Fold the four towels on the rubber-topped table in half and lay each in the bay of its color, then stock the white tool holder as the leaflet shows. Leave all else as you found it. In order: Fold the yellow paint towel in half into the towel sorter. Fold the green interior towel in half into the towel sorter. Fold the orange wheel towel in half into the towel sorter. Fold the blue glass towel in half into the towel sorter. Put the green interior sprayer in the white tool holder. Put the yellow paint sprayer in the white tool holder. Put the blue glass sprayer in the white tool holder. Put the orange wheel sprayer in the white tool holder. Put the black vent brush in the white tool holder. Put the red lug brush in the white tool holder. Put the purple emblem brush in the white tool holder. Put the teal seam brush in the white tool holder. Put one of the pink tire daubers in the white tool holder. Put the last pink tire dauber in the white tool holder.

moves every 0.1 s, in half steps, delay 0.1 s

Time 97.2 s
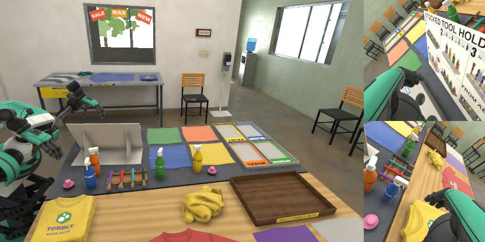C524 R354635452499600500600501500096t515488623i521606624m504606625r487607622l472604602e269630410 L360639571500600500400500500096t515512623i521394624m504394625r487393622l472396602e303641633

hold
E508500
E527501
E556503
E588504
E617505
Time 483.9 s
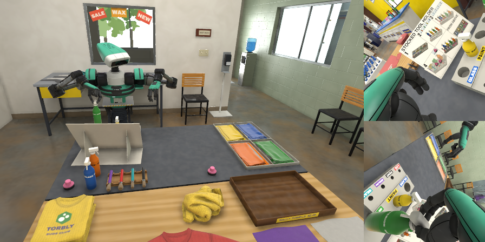C524 R350628611511590457598498522012t516533623i524560625m507561624r490543556l478542551e258625658 L450627634505599488536509593044t514483625i524424625m507424625r490460566l479461559e483619732

hold
hold
E488502
E462506
E429510
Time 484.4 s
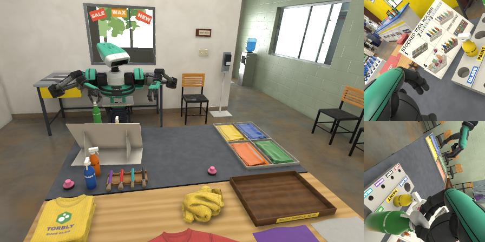C524 R350628611511590457598498522012t516533623i524560625m507561624r490543556l478542551e258625658 L450627634505599488536509593044t514483625i524424625m507424625r490460566l479461559e483619732

E400514
E385517
E387517
E408513
E443508
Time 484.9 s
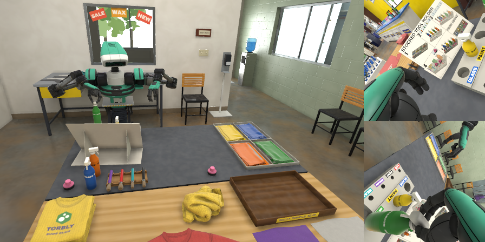C524 R350628611511590457598498522012t516533623i524560625m507561624r490543556l478542551e258625658 L450627634505599488536509593044t514483625i524424625m507424625r490460566l479461559e483619732

hold
hold
hold
hold
hold
hold
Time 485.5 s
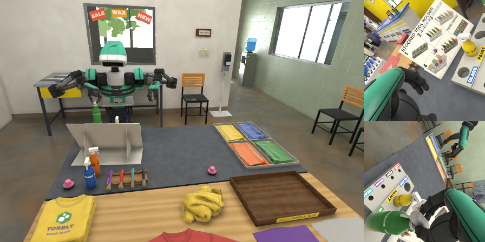C524 R350628611511590457598498522012t516533623i524560625m507561624r490543556l478542551e258625658 L450627634505599488536509593044t514483625i524424625m507424625r490460566l479461559e483619732

R503500496
R507502493
R515504486500502500500
R520506481498502500500
R525508476498502500500t504523491i497486494
R525510472498502500500
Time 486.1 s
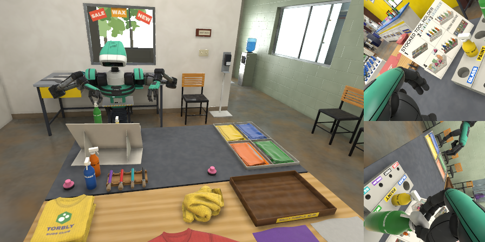C524 R353630608511590457598498521012t516533623i524560625m507561624r490543556l478542551e261625656 L450627634505599488536509593044t514483625i524424625m507424625r490460566l479461559e483619732

R527512472498504500500
R527514472
R525514474498502500500
R522512480498502500500
R515510484
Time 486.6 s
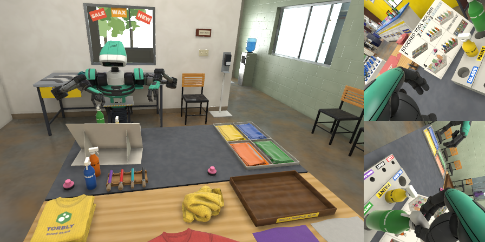C524 R359634600510589456598498519012t517533624i523561625m507561624r490543556l478542551e268627652 L450627634505599488536509593044t514483625i524424625m507424625r490460566l479461559e483619732

R510510490
R505510497
R500510500
R500510502t502523491m499492496
R500510502
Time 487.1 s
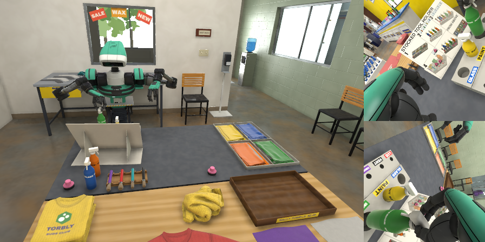C524 R362637597510589456598498518012t517533624i523561625m507561624r490543556l478542551e270628651 L450627634505599488536509593044t514483625i524424625m507424625r490460566l479461559e483619732

R500508502
R500506502
R500504502
R500502502
hold
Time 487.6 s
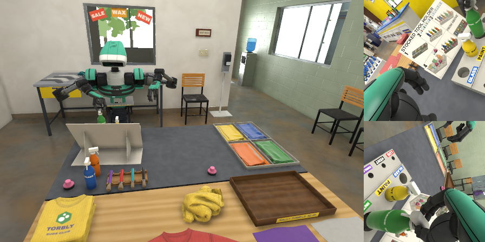C524 R362640597510589455598498518012t517533624i523561625m506561624r490543556l478542551e269629652 L450627634505599488536509593044t514483625i524424625m507424625r490460566l479461559e483619732

R500498500
hold
Rt501523491
hold
hold
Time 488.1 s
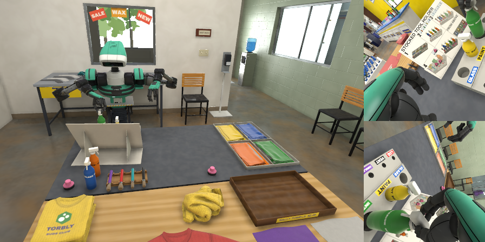C524 R362640597510589455598498518012t517533623i523561625m506561624r490543556l478542551e269629652 L450627634505599488536509593044t514483625i524424625m507424625r490460566l479461559e483619732

hold
hold
hold
hold
hold
hold
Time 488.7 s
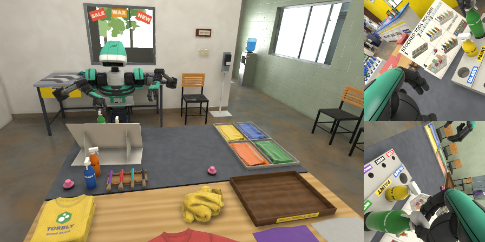C524 R362640597510589455598498518012t516533623i523561625m506561624r490543556l478542551e269629652 L450627634505599488536509593044t514483625i524424625m507424625r490460566l479461559e483619732

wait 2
R500498502
hold
R500500502
R498500502498500502500
R498500502
R498500502
R500502502
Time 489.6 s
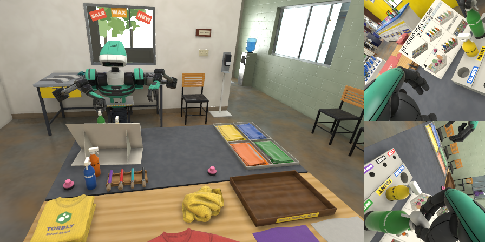C524 R361641597509589455598499518012t516533623i523561625m506561624r490543556l478542551e269630652 L450627634505599488536509593044t514483625i524424625m507424625r490460566l479461559e483619732

R500502502
R498502502
R498502502
R500500502500500502500
R500500500
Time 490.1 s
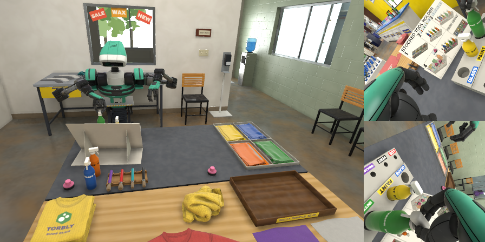C524 R361642597509589455598499518012t516533623i523561625m506561624r490543556l478542551e268630652 L450627634505599488536509593044t514483625i524424625m507424625r490460566l479461559e483619732

R500500500
R500502502
hold
R500500502
R500500500
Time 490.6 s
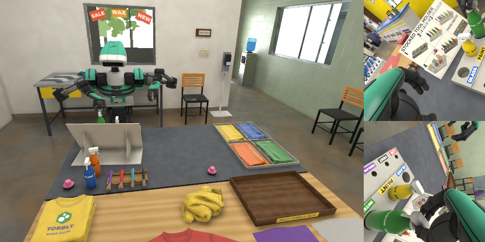C524 R361643597508589455598500518012t516533623i523561625m506561624r490543556l478542551e269630652 L450627634505599488536509593044t514483625i524424625m507424625r490460566l479461559e483619732

R500502500
hold
R500500502
hold
hold
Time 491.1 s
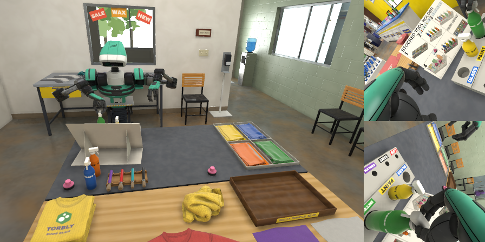C524 R361644597508589455598500518012t516533623i523561625m506561624r490543556l478542551e269630652 L450627634505599488536509593044t514483625i524424625m507424625r490460566l479461559e483619732

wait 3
R498498502
hold
R500500502
R500502502
R500502502
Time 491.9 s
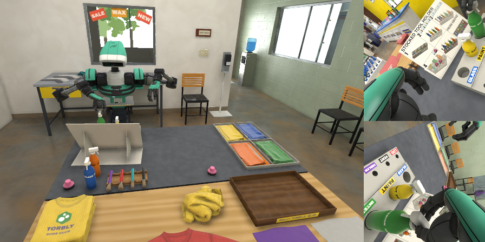C524 R361644598508589455598500518012t516533623i523561625m506561624r490543556l478542551e268631653 L450627634505599488536509593044t514483625i524424625m507424625r490460566l479461559e483619732

R500502500
R500502500t501523491i498487495
R500504502
R500502502
R500502502
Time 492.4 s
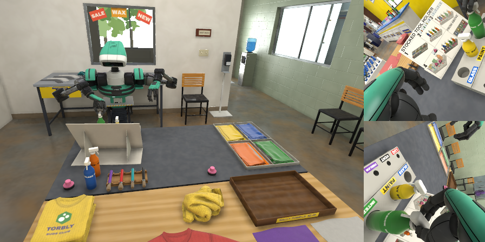C524 R361645598508589455598500518012t515533623i523561625m506561624r490543556l478542551e268631653 L450627634505599488536509593044t514483625i524424625m507424625r490460566l479461559e483619732

R500502500
R500502500
hold
R500500502
hold
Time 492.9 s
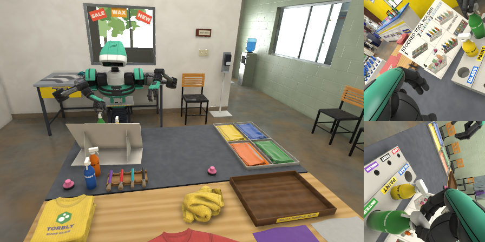C524 R361646597508589455598500518012t515533623i523561625m506561624r490543556l478542551e268632653 L450627634505599488536509593044t514483625i524424625m507424625r490460566l479461559e483619732

hold
hold
R500500502
R500502502
R500504500
R500506500
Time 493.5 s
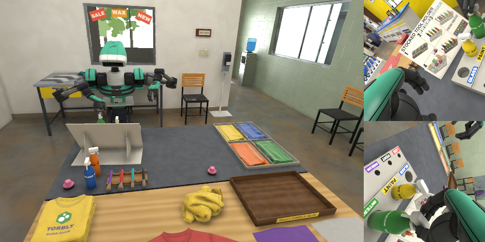C524 R361647598508589455598500518012t515533623i523561625m506561624r490543556l478542551e268632653 L450627634505599488536509593044t514483625i524424625m507424625r490460566l479461559e483619732

R500508502
R500508502
R500510502
R500510500
R500510500
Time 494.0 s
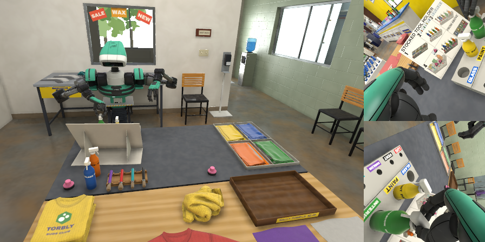C524 R361650598508589455598500518012t515533623i523561625m506561624r490543556l478542551e267633654 L450627634505599488536509593044t514483625i524424625m507424625r490460566l479461559e483619732

R500512500
R500512502
R500510502
R500510502
R500510502
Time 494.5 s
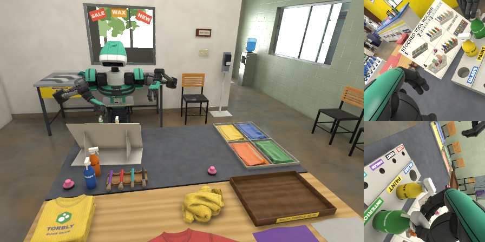C524 R361654597508589455598500518012t515533623i523561625m506561624r490543556l478542551e267634654 L450627634505599488536509593044t514483625i524424625m507424625r490460566l479461559e483619732

R500508500
R500506500e496496501
R500504500
R500502502
hold
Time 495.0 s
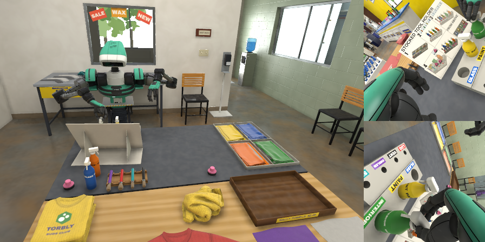C524 R361656597508589454598500518012t515533623i523561625m506561624r490543556l478542551e266634655 L450627634505599488536509593044t514483625i524424625m507424625r490460566l479461559e483619732

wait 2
R500502500t501518493i499490496m499493497
Rt500506498i500497499m500498499
Rt500499500i500501500m500501500
Rt500499500i500501500
Rt500499500i500502500m500502500
Rt501499500
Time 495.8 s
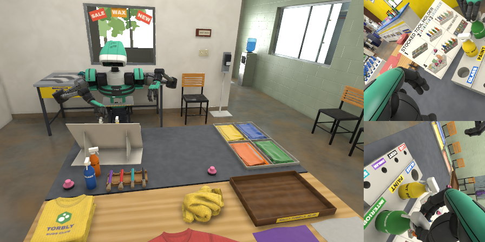C524 R361656598508589454598500518016t515531624i523562625m506563624r490543556l478542551e266635655 L450627634505599488536509593044t514483625i524424625m507424625r490460566l479461559e483619732

Rt501498500i500503500m500503500
R500498500t501496500
Rt500497500
Rt500498500i500501500m500501500r500499502l500499501
Rt500496500i500504500m500504500r500499504l500499504
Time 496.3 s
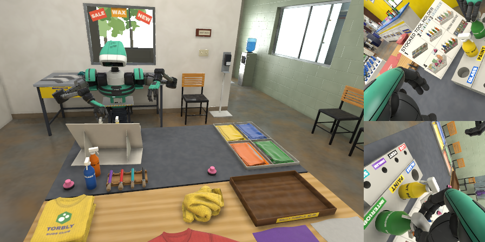C524 R361656598508589455598500518023t515528624i523565625m506566624r490543556l478542551e266635655 L450627634505599488536509593044t514483625i524424625m507424625r490460566l479461559e483619732

Rt500496501i500505501m500504501l500499503
Rr500499506l501499505
R500498502r500500504
Rt500498500i501502500m500503500r500501503l500500503
R498498500t500497500i501503500m500503500r500500502l500500502
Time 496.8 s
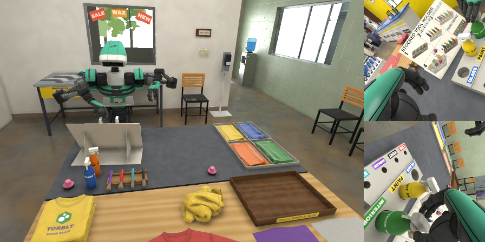C524 R361656598508589455598500518032t515523624i523570626m506570625r490541563l479540557e266635655 L450627634505599488536509593044t514483625i524424625m507424625r490460566l479461559e483619732

hold
Rm500501500
Rr500499501
Rl501499501
Rr500499501
Rr500500501
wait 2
R500496502t500499500m500501500
R500490502i500501500m500502500
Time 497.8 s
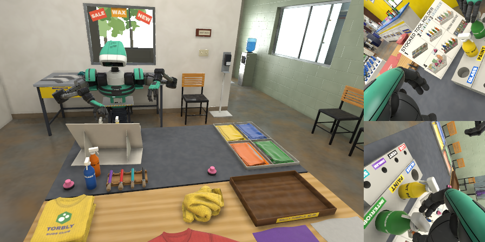C524 R361656598508589455598500518038t515520624i524573626m506573625r490540566l479539560e266635655 L450627634505599488536509593044t514483625i524424625m507424625r490460566l479461559e483619732

R500484502
R499480504t500498500i500502500
R499474504m500501500
R499470504t500498500m500501500
R499470506
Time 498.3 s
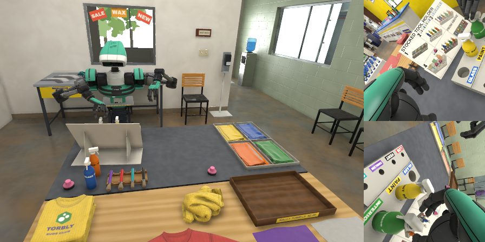C524 R361651598508589454598500518042t515518624i524575626m506575625r490540566l479539560e266633654 L450627634505599488536509593044t514483625i524424625m507424625r490460566l479461559e483619732

R499470506t500499500i500501500m500501500
R501470506m500501500
R499472506
R493474507500502500500
R486476508502502500500
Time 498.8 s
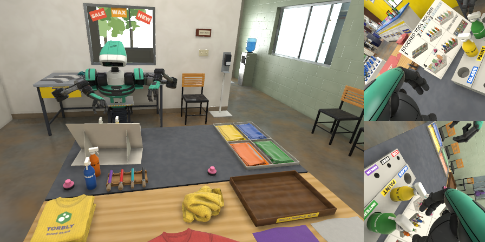C524 R361643600508589454598500518044t515517624i524576626m506577625r490540566l479539560e267630653 L450627634505599488536509593044t514483625i524424625m507424625r490460566l479461559e483619732

R476476508506504499500
R466474508508504499500
R454474510510506500500
R447472511510508500500
R441474514512508500500
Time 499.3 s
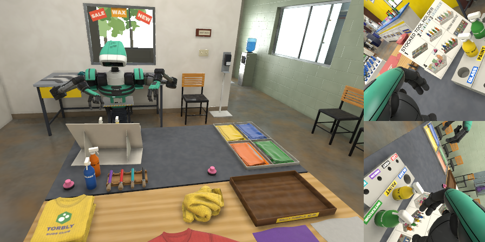C524 R352636603507591460599498513044t515517624i524576626m506577625r490540566l479539560e263628655 L450627634505599488536509593044t514483625i524424625m507424625r490460566l479461559e483619732

R435474513514508499500
R431474512516508499500
R429474512516508501500e463476526
R429476512516510501500e462478530
R428476514516510499500
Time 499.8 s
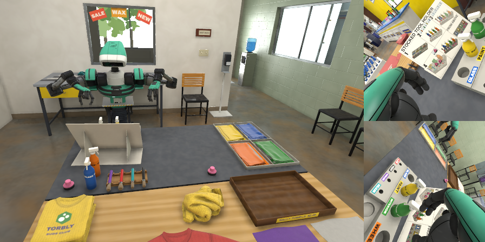C524 R334629607505596472600496505044t515517624i524576626m506577625r490540566l479539560e253624662 L450627634505599488536509593044t514483625i524424625m507424625r490460566l479461559e483619732

R431478512516510499500
R433480510516508501500
R437482509514508500500
R444484508512508500500
R454486508512506500500
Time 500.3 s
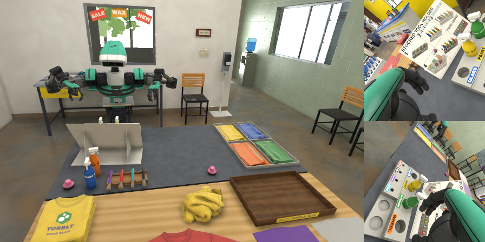C524 R316624611505599484600494496044t515517624i524576626m506577625r490540566l479539560e245620671 L450627634505599488536509593044t514483625i524424625m507424625r490460566l479461559e483619732

R462488507510504502500
R473492503506504501500
R484494501
R492498501502502500500
R498498502502500500500
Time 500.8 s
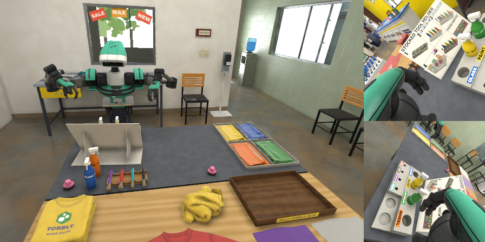C524 R308622613505599490600494492044t515517624i524576626m506577625r490540566l479539560e242618674 L450627634505599488536509593044t514483625i524424625m507424625r490460566l479461559e483619732

hold
R500500500
hold
B499498501
B497494504
B495490506
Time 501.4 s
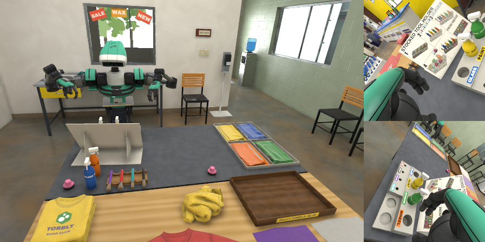C524 R308622613505599491600495493044t515517624i524576626m506577625r490540566l479539560e242618674 L450627634505599488536509593044t514483625i524424625m507424625r490460566l479461559e483619732

B494486508
B492481511
B490477514
B488474516
B487471518
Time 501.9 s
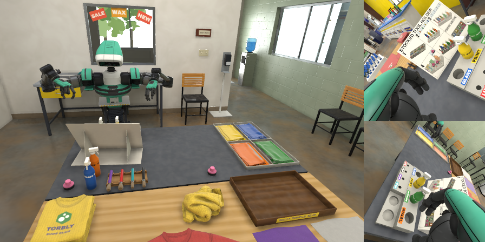C524 R302622613505599491600495497044t515517624i524576626m506577625r490540566l479539560e235618672 L443627640505599489532509594044t514483625i524424625m507424625r490460566l479461559e473619739

B485467520
B484463522
B482461524
B481458525
B480456526
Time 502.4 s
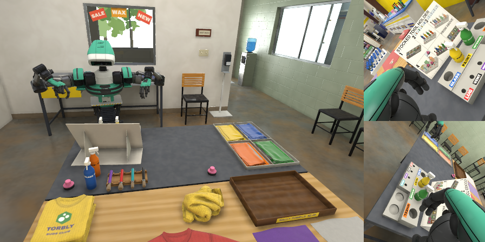C524 R292622613506599492600495505044t515517624i524576626m506577625r490540566l479539560e221618666 L430627651506599489525509597044t514483625i524424625m507424625r490460566l479461559e453619751

B480454528
B479452529
B479450530
B478450530
B478449531
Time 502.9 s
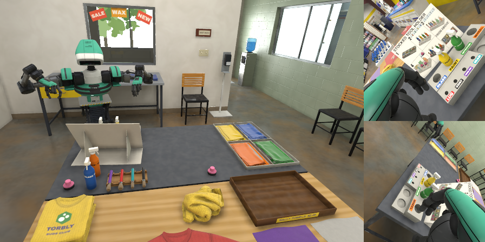C524 R278622611507599492599495516044t515517624i524576626m506577625r490540566l479539560e202618657 L411627664508599490514509599044t514483625i524424625m507424625r490460566l479461559e424619766

B478449531
B478449531
B478450530
B478450530
B478451529
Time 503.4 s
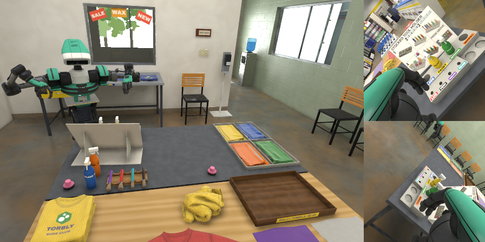C524 R264622607507599493596495527044t515517624i524576626m506577625r490540566l479539560e183618644 L390627676509599491502509600044t514483625i524424625m507424625r490460566l479461559e391619778

B479453528
B480455527
B481457526
B483460524
B484463522
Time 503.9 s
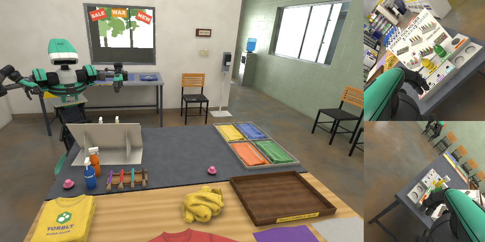C524 R251622603508599494593495537044t515517624i524576626m506577625r490540566l479539560e166618631 L369627684510599492492509599044t514483625i524424625m507424625r490460566l479461559e359619786

B485466521
B486469519
B487473517
B489476514
B491480512
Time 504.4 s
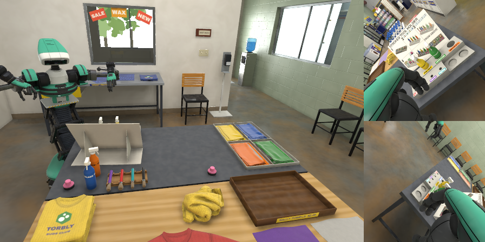C524 R243622599509599495590494543044t515517624i524576626m506577625r490540566l479539560e156618620 L355627688510599492485509598044t514483625i524424625m507424625r490460566l479461559e336619790

B493484510
B495489507
B497493504
B498497502
B500496503
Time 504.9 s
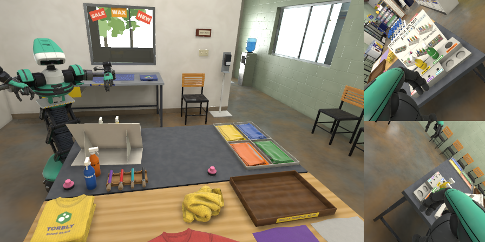C524 R240622597509599495589495546044t515517624i524576626m506577625r490540566l479539560e152618615 L349627690511599493482509598044t514483625i524424625m507424625r490460566l479461559e327619790

B501492506
B502485512
B502478517
B503472522
B504466526
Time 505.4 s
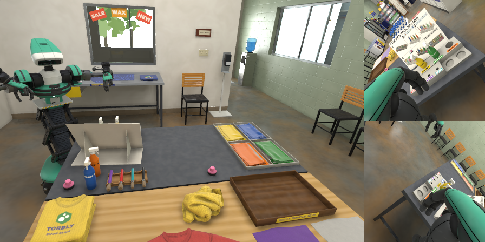C524 R241622593509599495587495549044t515517624i524576626m506577625r490540566l479539560e152618608 L347627690511599493478509597044t514483625i524424625m507424625r490460566l479461559e320619789

B506461531
B507456535
B507451539
B507446543
B508442546
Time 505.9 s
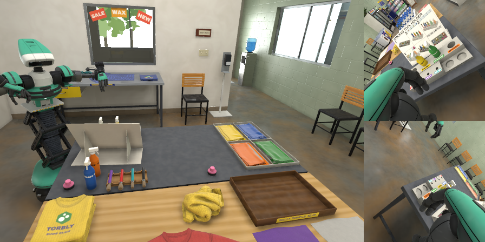C524 R245622578509599496580495560044t515517624i524576626m506577625r490540566l479539560e154618583 L337627688511599494466509594044t514483625i524424625m507424625r490460566l479461559e299619784

B509439548
B509437550
B510435551
B510434552
B510433552
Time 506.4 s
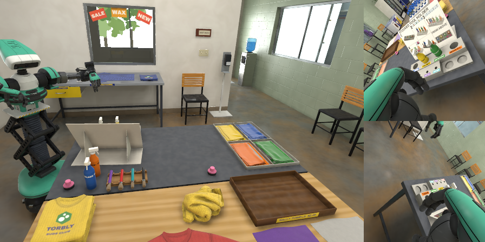C524 R253622558510599498567495574044t515517624i524576626m506577625r490540566l479539560e163618547 L323627683512599497449509586044t514483625i524424625m507424625r490460566l479461559e269619771

B510433552
B510435552
B510437551
B509438549
B508441547
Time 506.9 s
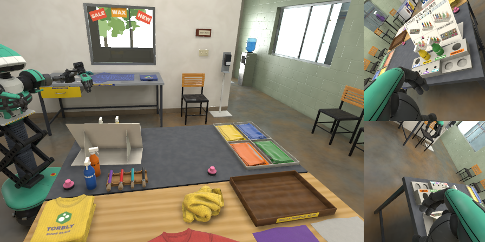C524 R266622539510599500551495586044t515517624i524576626m506577625r490540566l479539560e180618511 L310627675513599499433509574044t514483625i524424625m507424625r490460566l479461559e240619751

B508444544
B508448540
B506453537
B505458533
B505463529
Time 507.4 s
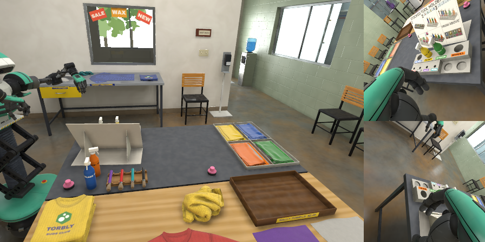C524 R278622525510599502538494593044t515517624i524576626m506577625r490540566l479539560e198618484 L302627667513599501423509563044t514483625i524424625m507424625r490460566l479461559e220619731

B504469524
B503476519
B502482514
B501488510
hold
